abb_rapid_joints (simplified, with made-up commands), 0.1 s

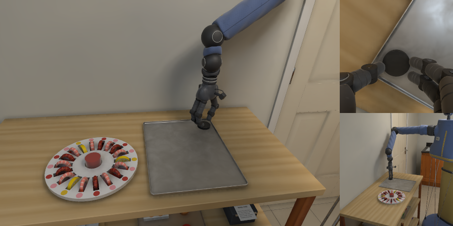R joints 87 66 -123 109 -56 -12 63, 581 -484 41, 0 1 -100, 39 92 1, 43, tips 0 -33 176, 15 33 178, -15 33 178. Torso joints 947. Base. Camera 343 381 567, 37 -79 -49, -89 -45 3
MoveAbsJ [87.1,65.8,-122.7,109.4,-56.3,-12.3,63.4], v10, fine, tool0;
g_MoveTo 43.2;
Set_thumb [0.0,-32.7,176.2];
Set_index [15.2,32.9,177.7];
Set_middle [-15.2,33.1,177.6];
Set_torso [947.5];
Set_base [0.0,0.0,0.0];

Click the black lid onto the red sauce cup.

MoveAbsJ [86.5,65.6,-122.7,108.9,-55.7,-12.5,63.2], v40, fine, tool0;
g_MoveTo 44.0;
Set_thumb [0.0,-34.7,176.2];
Set_index [15.2,32.5,177.7];
Set_middle [-15.2,32.9,177.6];
